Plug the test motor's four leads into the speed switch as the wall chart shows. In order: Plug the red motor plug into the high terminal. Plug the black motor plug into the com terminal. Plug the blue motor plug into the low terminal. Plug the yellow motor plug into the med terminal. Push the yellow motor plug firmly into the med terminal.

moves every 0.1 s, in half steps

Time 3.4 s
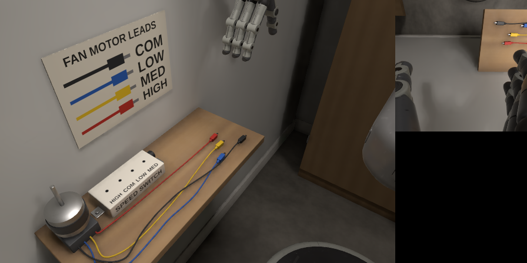C541 R535577434500600500435500424152t500408676i530590678m500590678r470590678e572448365

hold
Ri500503499r500503499
Ri500513494r500513494
Ri500520490r500520490
Ri500528483r500528483
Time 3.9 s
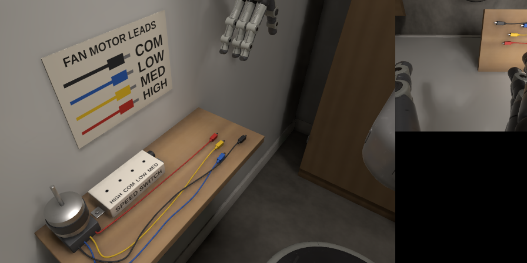C541 R535577434500600500435500424152t500408676i530606671m500590678r470606671e572448365

Ri500521485r500521485
Ri500511491r500511491
Ri500505496r500505496
hold
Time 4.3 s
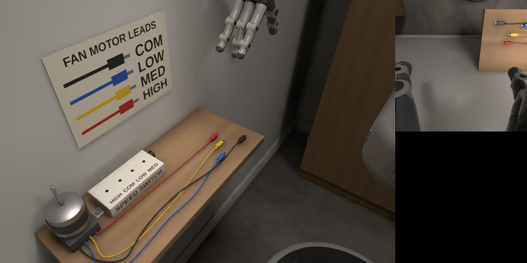C541 R535577434500600500435500424152t500407676i530619662m500590678r470619662e572448365

Rt500501500i500507494m500499500r500507494
R500500500500498500500t500509500m500491500
R500500500500494497500t500512500i500503497m500488500r500503497
R499498499501488496500t500511499m500489499
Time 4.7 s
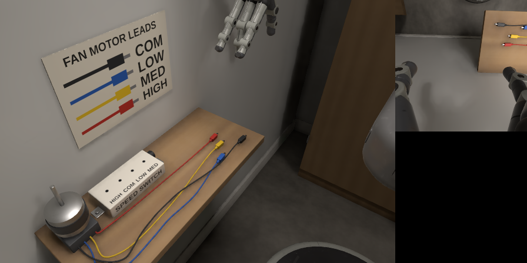C541 R535577434501600500438501421139t500417677i530624658m500579679r470624658e571448365

R496500496503484494500t500509499m500490499
R493502493501480493500t500507500m500489500
R489504492501474490500t500507500m500488500
R486506489501472490500t500507500m500488500
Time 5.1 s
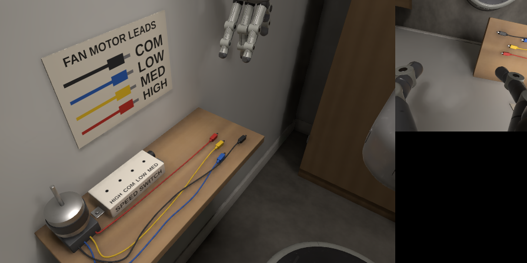C541 R533578432507600502453505412117t500426676i530625657m500566678r470625657e570448364

R483508486501472490500t500507500m500488500
R483510483503470489500t500508500m500488500
R482514482503470489500t500508499m500488500
R479516482503472489500t500509499m500488497
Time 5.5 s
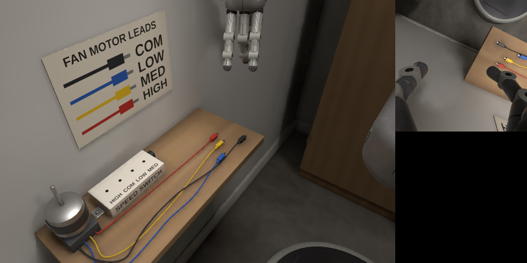C541 R529580429514599506475510404093t500435676i530625657m500551678r470625657e566449363

R477516480503472491500t500509500m500488492
R476516479503472491500t500509500m500487486
R477518477501470490500t500510500m500488485
R474518478503470489500t500510500m500489490
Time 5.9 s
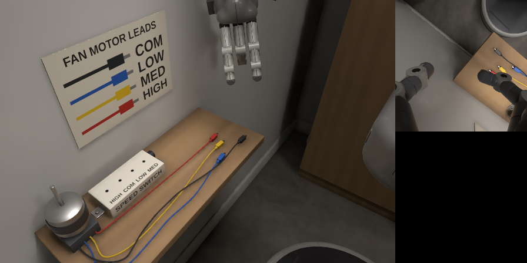C541 R524584424520597512498512401066t500445676i530625657m500534662r470625657e562451362

R474518478503472489500t500510497m500490496
R474520475501472490500t500512490m500494499
R474522475503472491500t500512486m500495500
R474522475503472491500t500512485m500495500
